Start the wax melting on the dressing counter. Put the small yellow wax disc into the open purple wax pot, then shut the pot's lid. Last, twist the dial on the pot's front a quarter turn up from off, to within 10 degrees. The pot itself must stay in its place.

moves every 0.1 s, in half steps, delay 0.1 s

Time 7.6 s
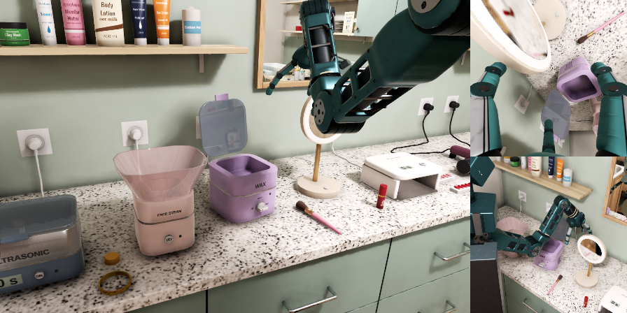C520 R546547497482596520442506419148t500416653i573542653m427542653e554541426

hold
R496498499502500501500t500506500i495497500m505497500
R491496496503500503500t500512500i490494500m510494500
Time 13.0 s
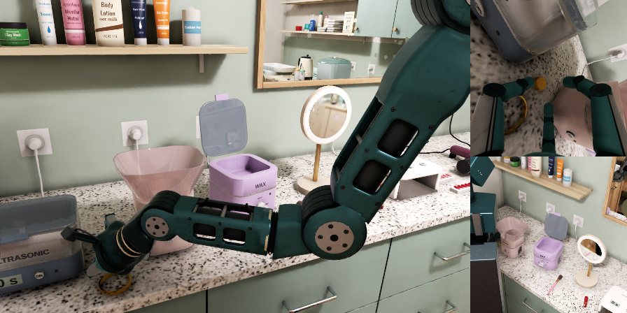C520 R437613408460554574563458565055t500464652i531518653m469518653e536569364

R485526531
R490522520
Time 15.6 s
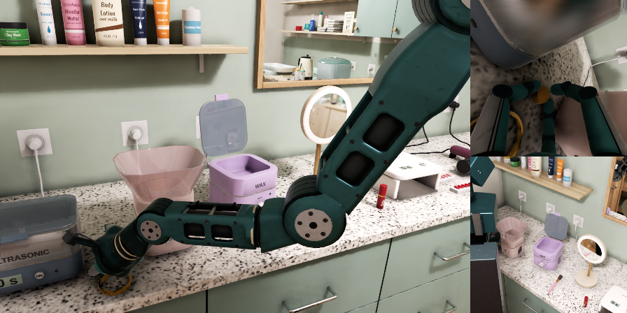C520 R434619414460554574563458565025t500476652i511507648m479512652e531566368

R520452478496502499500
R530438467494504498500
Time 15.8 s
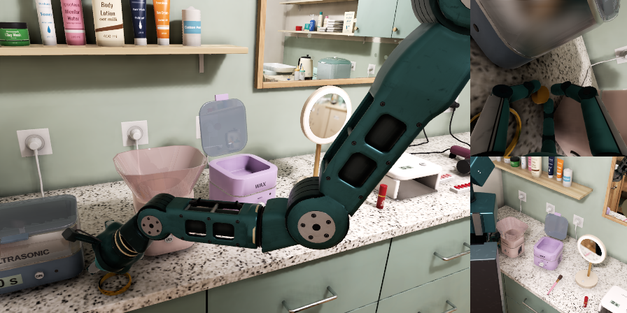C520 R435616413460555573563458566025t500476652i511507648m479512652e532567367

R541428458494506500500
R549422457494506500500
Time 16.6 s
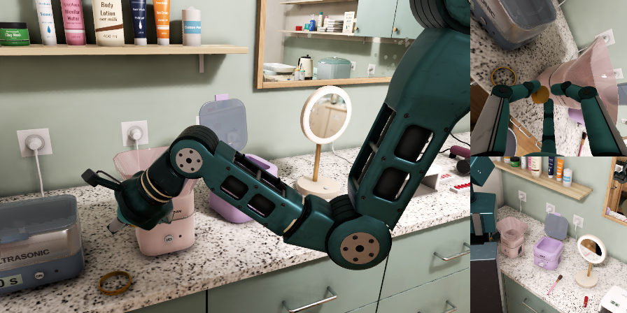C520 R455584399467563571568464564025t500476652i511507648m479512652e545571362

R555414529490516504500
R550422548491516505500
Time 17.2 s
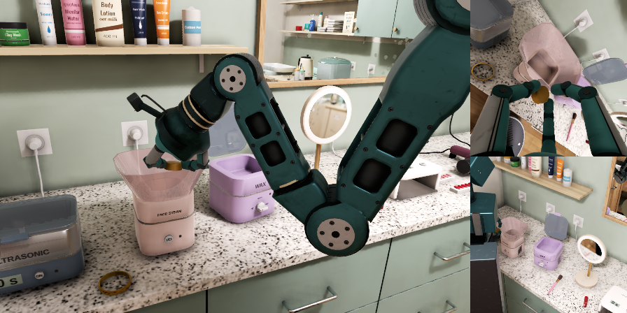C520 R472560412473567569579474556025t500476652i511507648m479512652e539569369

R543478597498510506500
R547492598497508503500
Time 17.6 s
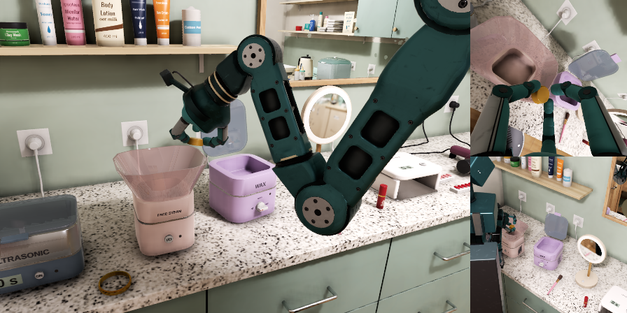C520 R481555432475568569584479551025t500476652i511507648m479512652e539567379

R544526595490506498500
R544538593486504497500
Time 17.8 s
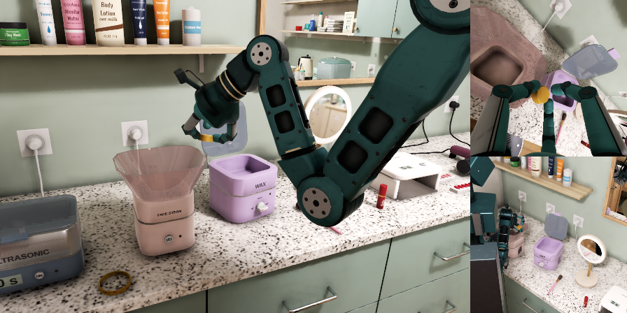C520 R486557442477570567585481549025t500476652i511507648m479512652e541566385

R542544590483504493500
R542552588480504492500
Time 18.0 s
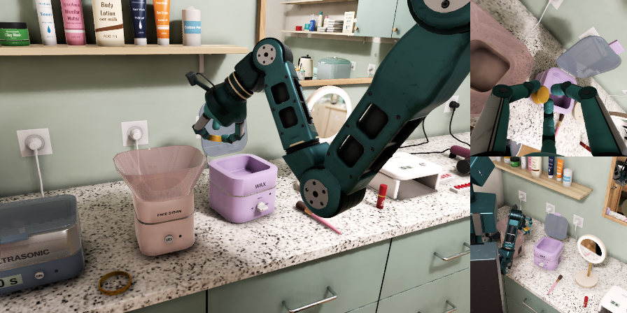C520 R491561452479574564585482549025t500476652i511507648m479512652e543565389

R542554584477504488500
R546554579474504485500
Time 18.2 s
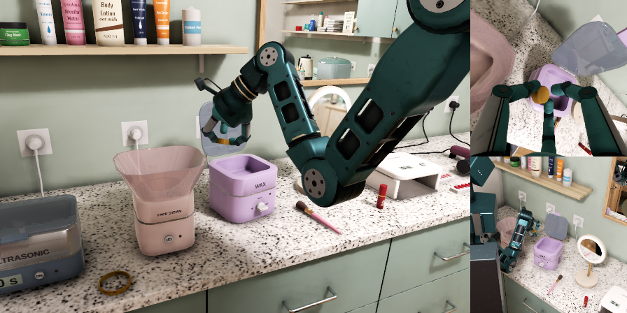C520 R495566462482579559586483549025t500476652i511507648m479512652e545563395

R548550573472504484500m510492495
R546544564474504485500m510492495
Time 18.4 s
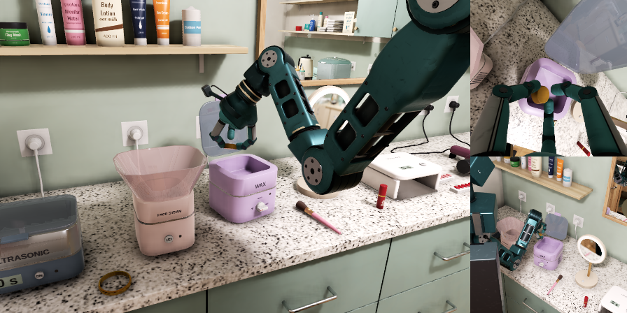C520 R500572470487585551585484550025t500476652i511507648m479512652e545560402

R540534551478502485500m510492495
R530522533484502487500m510492495
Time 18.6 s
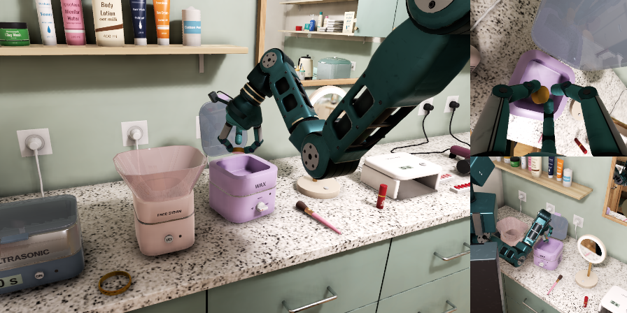C520 R505577477492590542585484550025t500475652i511507648m479512652e546556408

R519512518490502492500m510492495
R508504507495500496500m510492495
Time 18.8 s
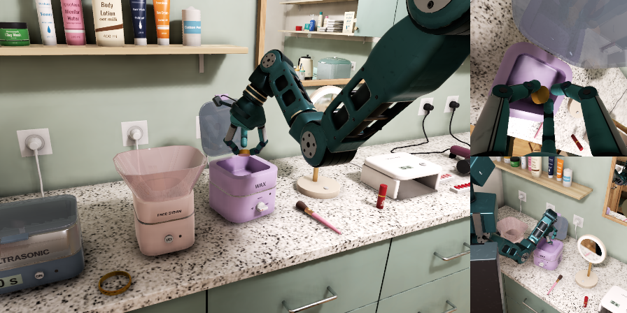C520 R509580481497593536585483551025t500475652i511507648m479512652e546552413

R502500501498500499500m510492495
Rm510492495
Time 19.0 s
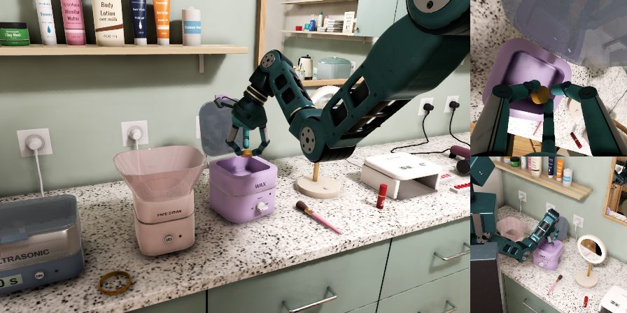C520 R510581482499594534584483551025t500475652i511507648m479512652e546551414

R500500500m510492495
Rm510492495
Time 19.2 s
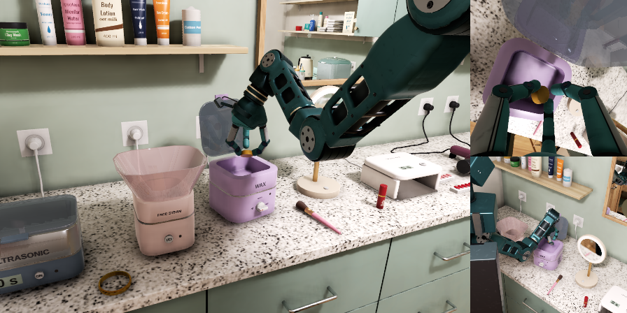C520 R510581481498594534584483551025t500475652i511507648m479512652e546551414

R499510502m510492495
R499520502m510492495
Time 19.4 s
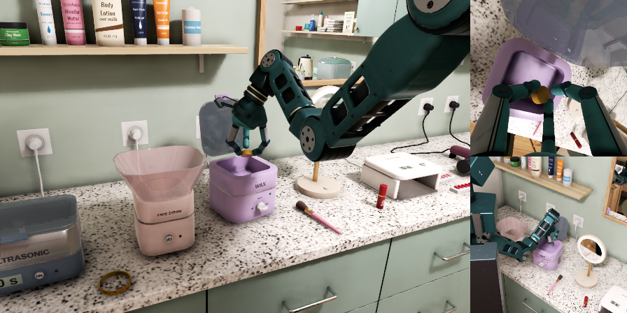C520 R510581482498594534585483551025t500475652i511507648m479512652e546551414

R499538502m510492495
R497550503m510492495
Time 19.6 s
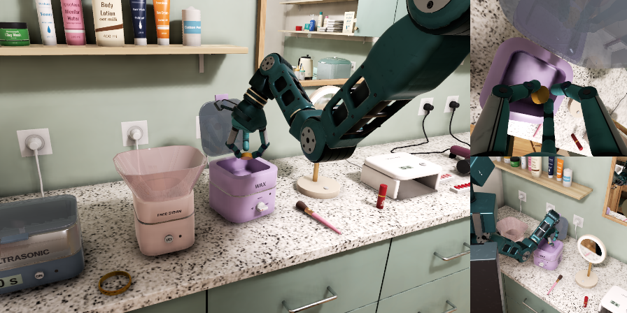C520 R510583482498594534584483551025t500475652i511507648m479512652e546551414

R497554503m510492495
R497548503m510492495
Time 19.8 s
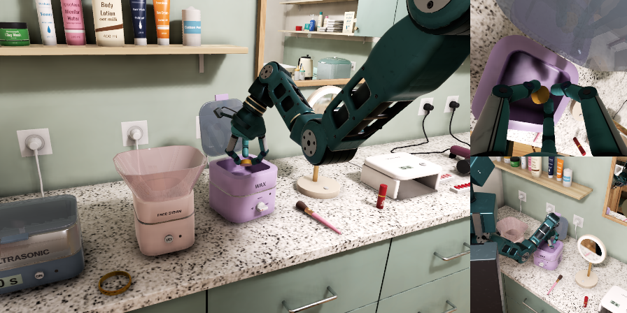C520 R509589482499594534585483551025t500475652i511507648m479512652e546552413

R499538502m510492495
R500528500m510492495
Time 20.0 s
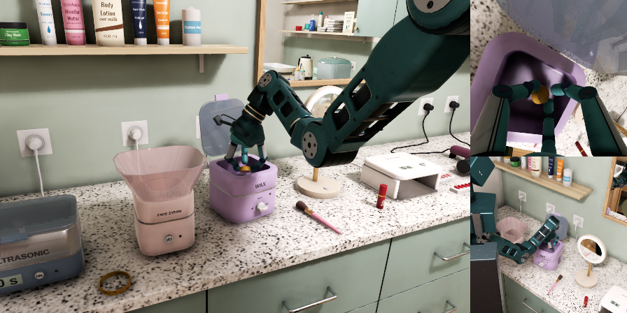C520 R509594483499594534585483551025t500475652i511507648m479512652e546553412

R500516500m510492495
R501510498t500506498m508494497
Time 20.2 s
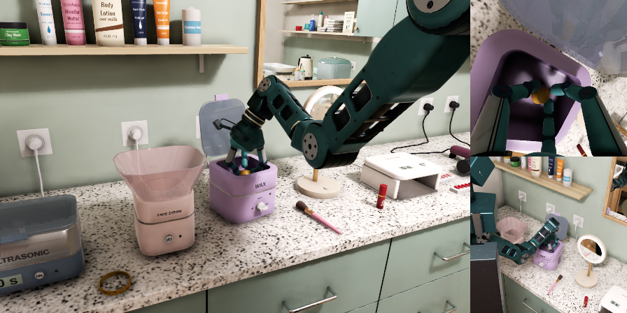C520 R509596483498594534585483551025t500475652i511507648m479512652e547554411

R500510500t500502499m502498499
Rt500499500m499500500
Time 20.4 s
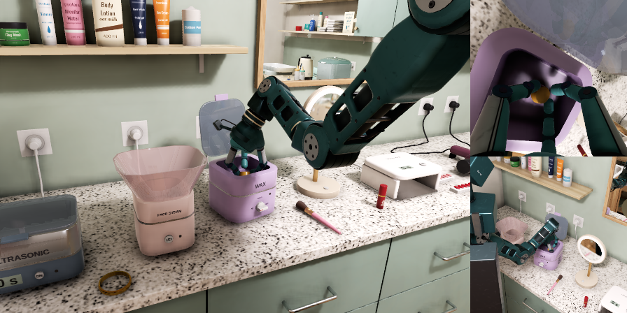C520 R509597482498594534584483551025t500475652i511507648m479512652e547554411

Rt500499500i501501500m498501500
Rt500498500i502501500m498501500
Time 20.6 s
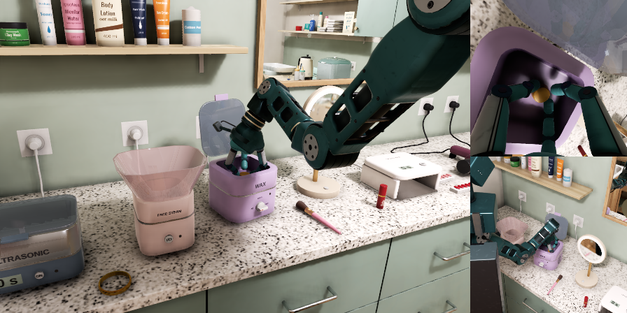C520 R509598483498594534585483551026t500474652i511507648m478513652e547554411

Rt500498500i503502500m498501500
Rt500495500i508504501m496503500
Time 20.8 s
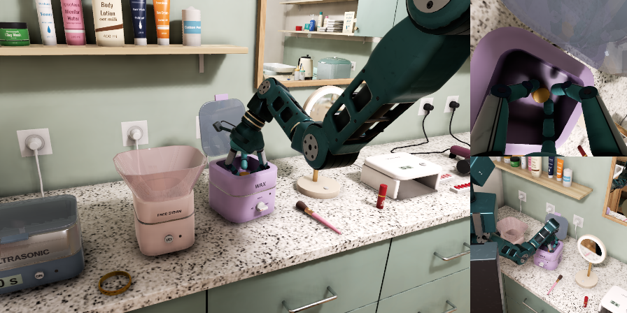C520 R509598483498594534585483551029t500473652i512507648m477513652e547554411

Ri510506503
Ri510506503
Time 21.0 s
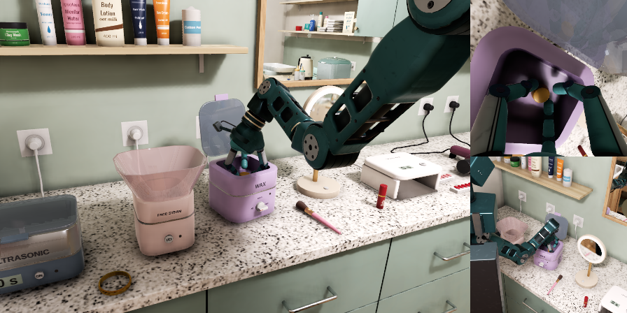C520 R509598483498594534585483551035t500471652i516509648m475514652e547554411

Ri508505503
R500500500i505503502
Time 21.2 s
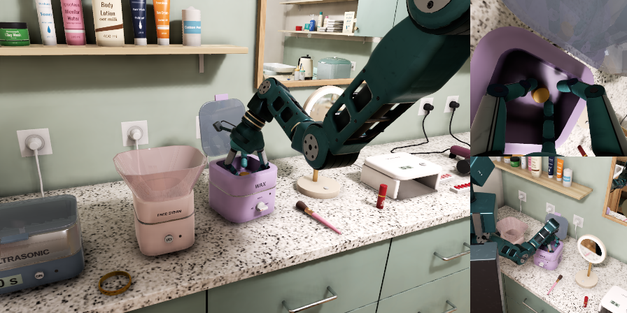C520 R509598483498594534585483551042t500469652i523513650m473515652e547554411

hold
Rt500499501i502501501
hold
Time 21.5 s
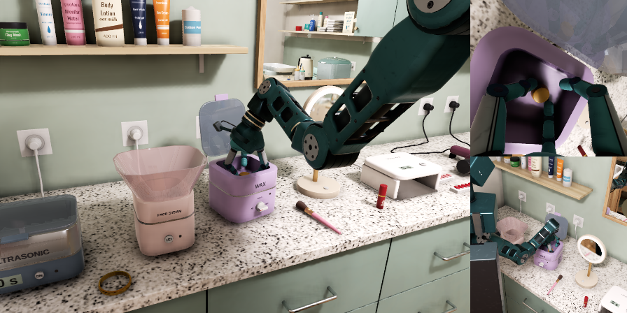C520 R509597483498594534585483551045t500469652i527515652m473516652e547554411

hold
R500490500
R501476498t500496500i503502500m498501500
R501458496504498501500m497502500
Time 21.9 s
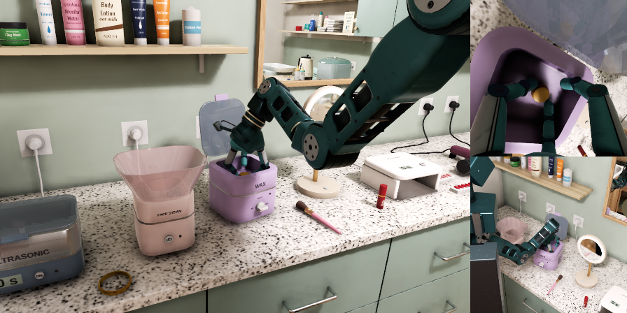C520 R509597483498594534584483551046t500469653i527515652m473516652e547554411

R501448492507494505500t500498499i502501500m498501500
R497444490513488510500t500497500i503502500m496502500
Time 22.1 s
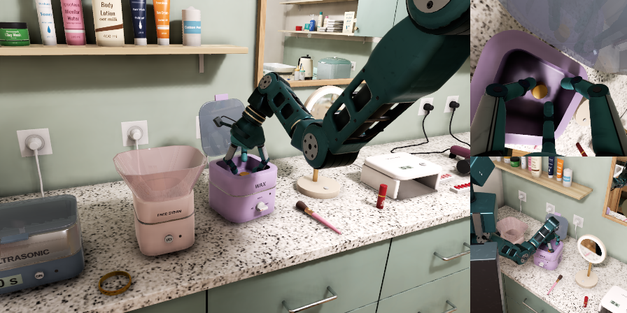C520 R509593482498594535584483551050t500466653i529517652m472516652e547554411

R494448493518482514500
R493450497524478516500t500495500i505503500m495503500
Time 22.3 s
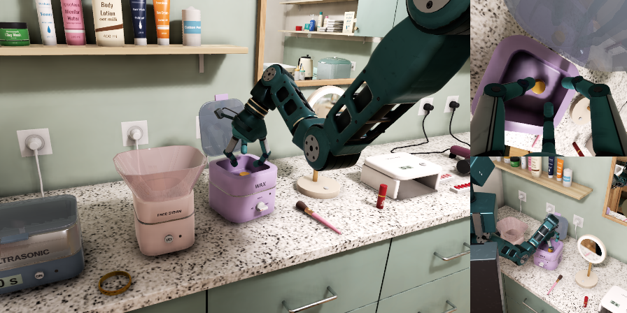C520 R509587481493592539583483554052t500465652i530517652m470517652e548555410

R492454499524478516500t500498500i502501500m498501500
R492454499526478517500t500495500i505503500m496503500
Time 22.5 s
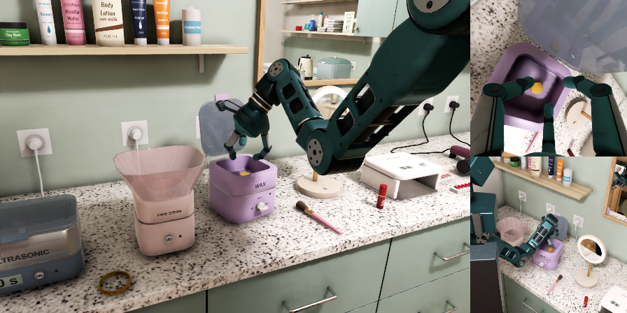C520 R508581481485588545579484559057t500463653i532518652m468519652e549556409

R491454501525478519500t500498500i502501500m498501500
R487450506522478515500t500494500i505503500m495503500
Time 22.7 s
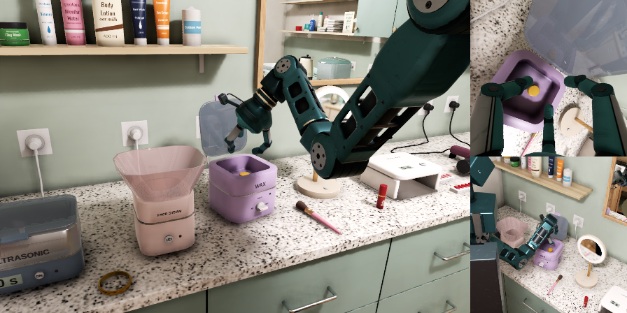C520 R507576481476582551575483563061t500461652i534519653m466519652e551558407

R483442510520480514500t500498500i502501500m498501500
R475428518517484511500t500493500i506503500m494503500
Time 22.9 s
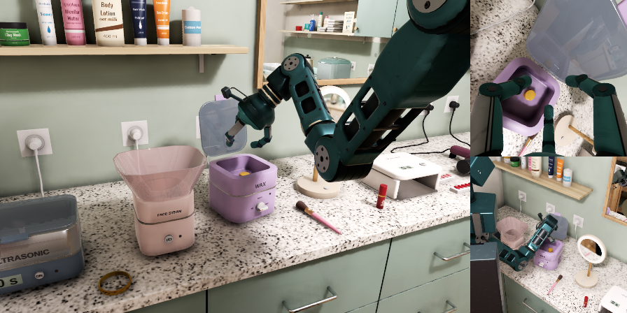C520 R505571482466576556571482568066t500459653i536521653m464521652e552558407

R471422523513488510500t500498500i502501500m498501500
R467428530510490508500t500493500i506504500m494504500
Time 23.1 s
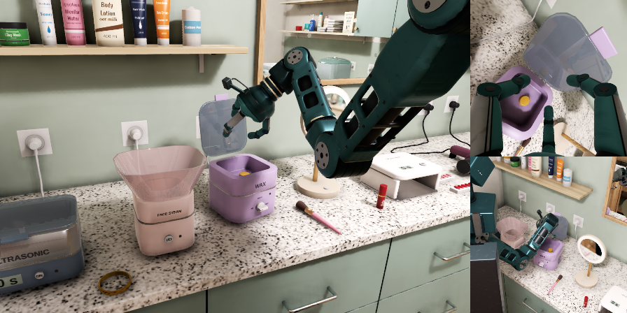C520 R503564484459570558568480571071t500456653i538522653m462522652e552556410

R462444535508492507500t500498500i502501500m498501500
R465470540507496505500t500493500i506504500m494504500
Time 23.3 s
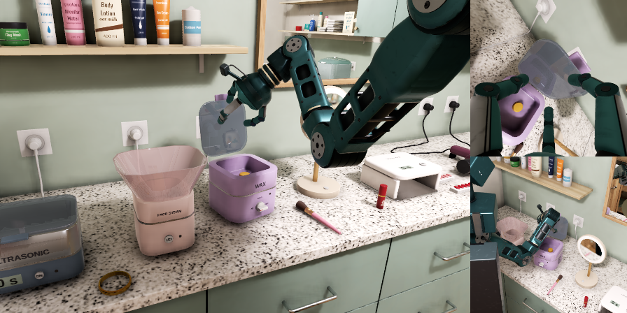C520 R499556486455567559566480573076t500453653i540523653m460523652e551553414

R467500539504498501500
R478524528t500496500
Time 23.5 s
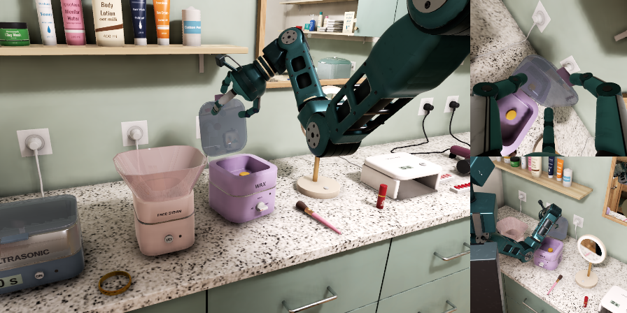C520 R495552491453565560565479573081t500451653i542524653m458524652e549549417

R491534512
R506528491499500502500
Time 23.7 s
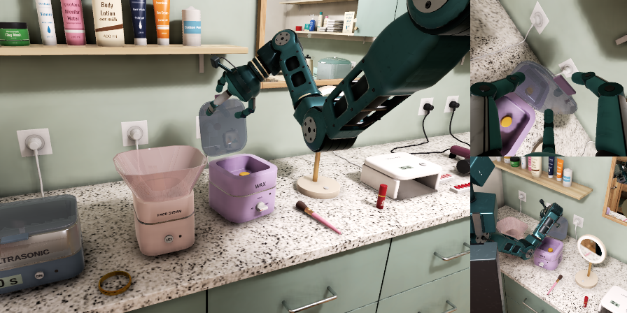C520 R493554494453564560564479574088t500447653i545526653m455526652e547548419

R516516476499502504500t500502500i498499500m502499500
R527502459498504506500t500504500i495497500m505497500
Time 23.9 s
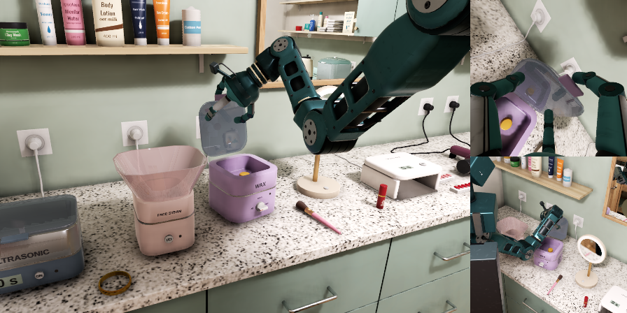C520 R493557494452564560564479574089t500447653i546526653m454526652e548549417

R535492445496504509500t500507499i490494499m509495499
R540492432493506512500t500508499i489493499m511494499
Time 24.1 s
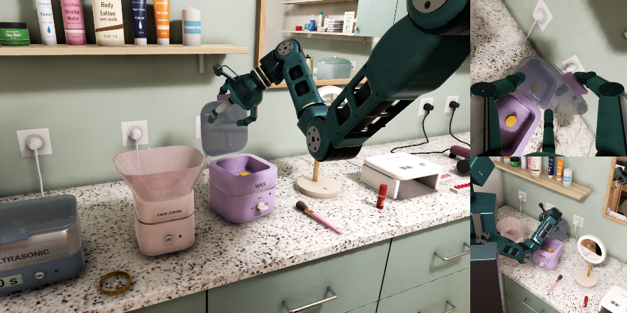C520 R495558490452564560566481573086t500449653i545526653m456525652e550552414

R545498425493506512500t500503500i495497500m505497500
R548510424493506512500t500503500i495497500m504498500
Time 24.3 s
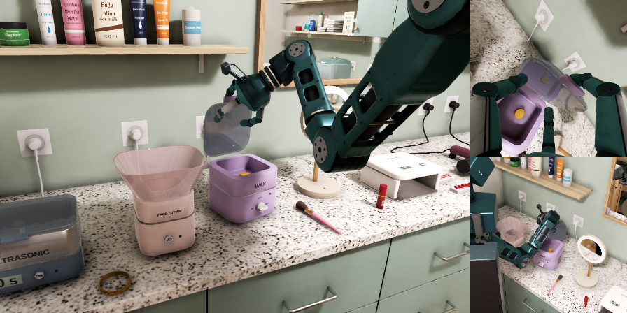C520 R499557483450563560568486572073t500453652i538522652m462522652e553557410

R546522428495504513500t500502501i500500501m499501501
R545536432499502508500t500502500i497499500m502499500
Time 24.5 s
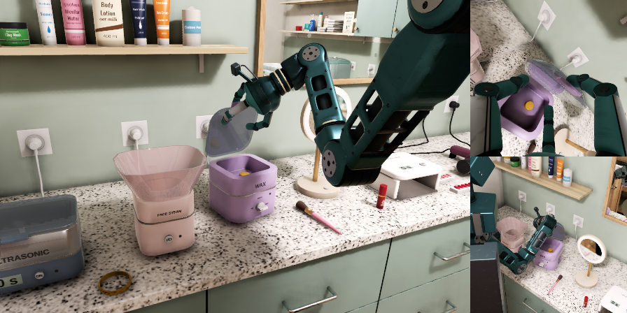C520 R504557475449562559570490571069t500455652i536521652m464521652e556561403

R544546438506498502500t500505499i493496498m507496499
R544558444513494499500t500508498i488493497m512493497
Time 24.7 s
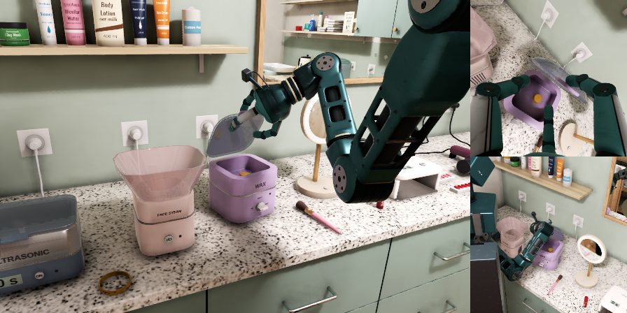C520 R509561468447561559571493570067t500457652i536521653m464521652e560566395

R541568452519490497500t500506499i492495498m508495498
R535574460519490495500t500507499i492495498m508495498
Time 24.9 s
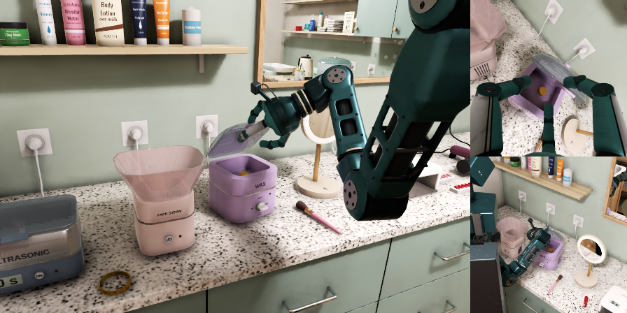C520 R514566462446558561570490571056t500460651i530517651m470517651e563570386

R530576467520490493500t500504500i496498500m503498500
R524570477518492492500t500506499i494496499m506497499
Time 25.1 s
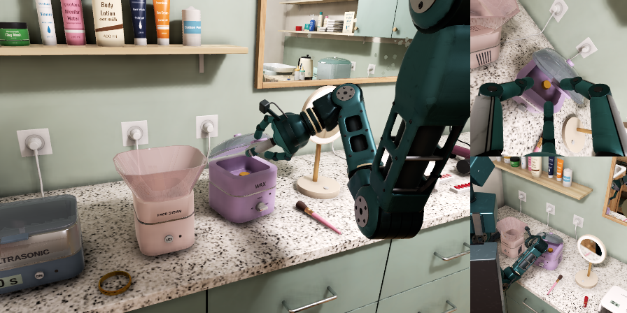C520 R518574457445554563567484573047t500464651i526515650m475515650e564572376

R517562485516494493500t500506499i494497499m505497499
R512552492511496494500t500497502i506503503m494504503
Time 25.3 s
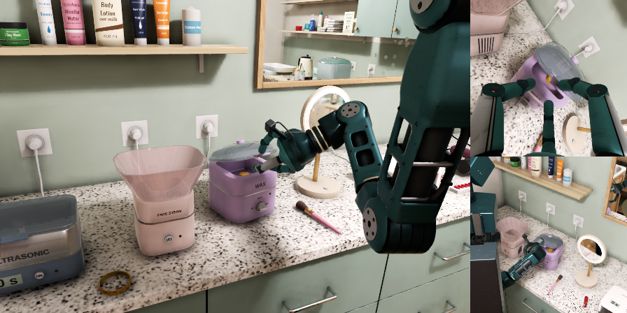C520 R521581455444551565564477573040t500467651i523513650m477513650e565573369

R509542495508498497500t500496502i509505503m491505503
R505530498505498498500t500496502
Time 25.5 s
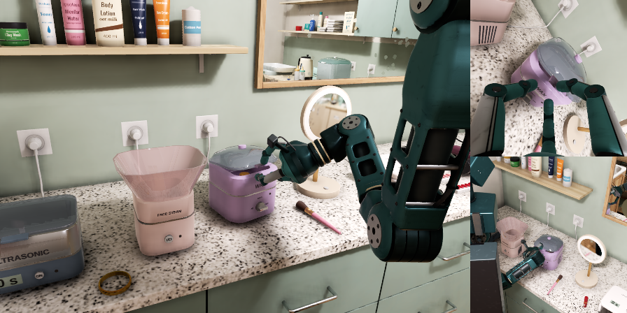C520 R522587454444549566562472573036t500470650i521512650m479512650e565574365

R503524497505498498500
R501516498
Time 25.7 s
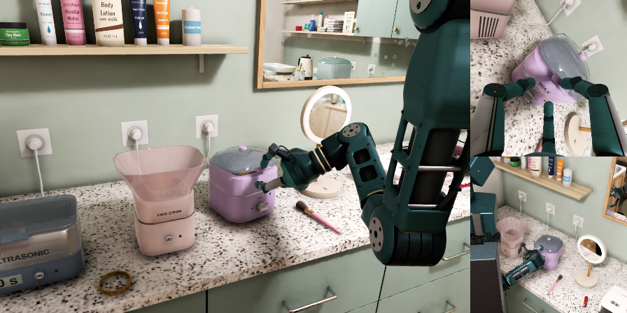C520 R522591453443548567562471573050t500466652i528516652m472516652e565574364

R501512498503500499500
R500510500
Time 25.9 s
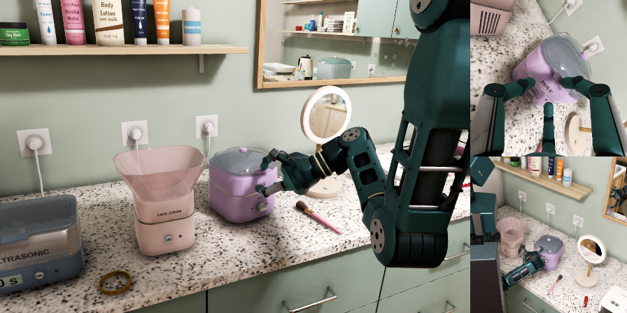C520 R523592453443547567561469573052t500466652i529517652m471517652e565574363

R500510500
R500508500501498498500
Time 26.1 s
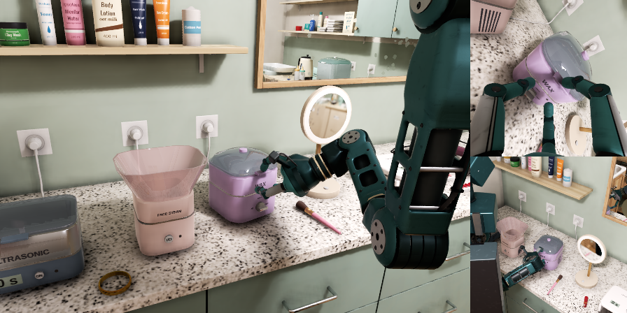C520 R523594453444547568561468573052t500466652i530517652m471517652e565574362

R500506500
R500504500
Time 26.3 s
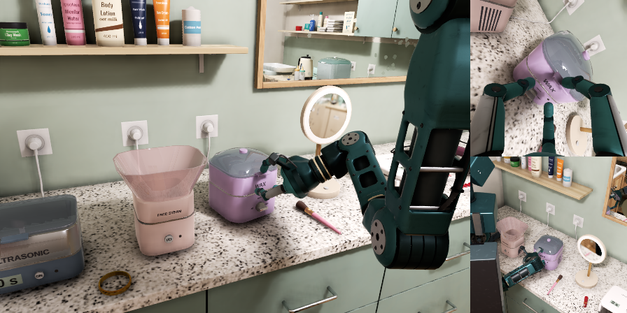C520 R523594453443547568560468573052t500466652i530517652m471517652e565574362

R500504500
hold
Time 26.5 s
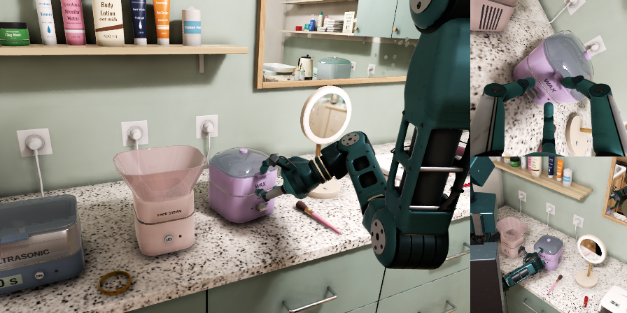C520 R523595453443547568560467573052t500466652i530518653m471517652e565574362

Ri498499500
hold
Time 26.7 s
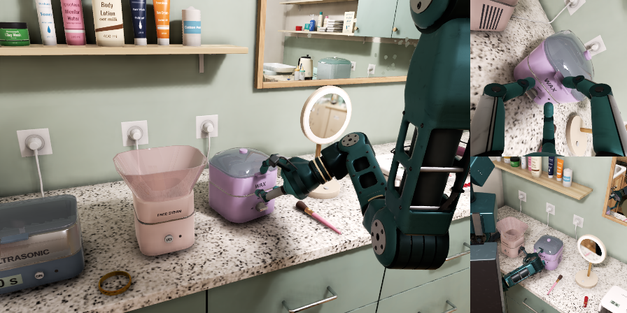C520 R523595453443547568560467573053t500466652i531518653m471517652e565574362

hold
R503500497
R506498490502500501500t500503500i499499499m502499500
R512498481504502501500t500508500i499499499m506496500
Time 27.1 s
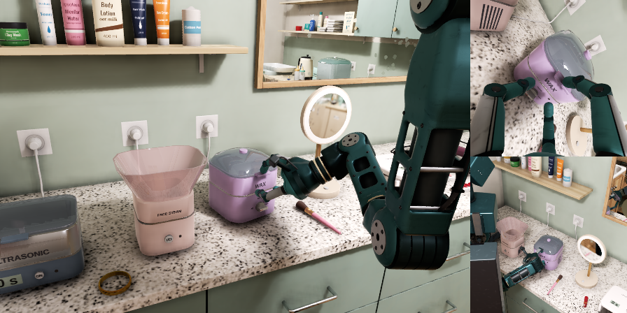C520 R523595453443547568560467573053t500466652i531518653m471517652e565574362

R516500476506502502500t500512500m510494500
R517506474508502501500t500512500m510494500
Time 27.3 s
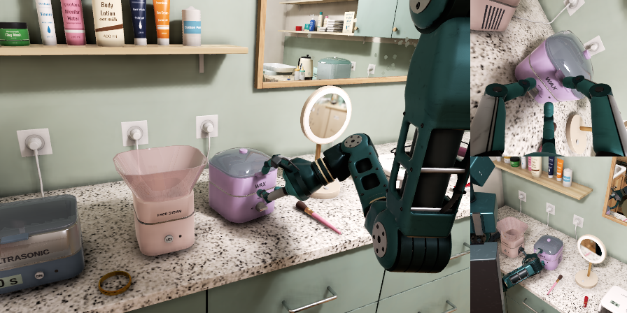C520 R524595451443546568561467572049t500469652i530518652m472516652e565574359

R515514478510502502500t500501500i497498500m501499500
R512528486514502501500t500503498i490494498m505497498
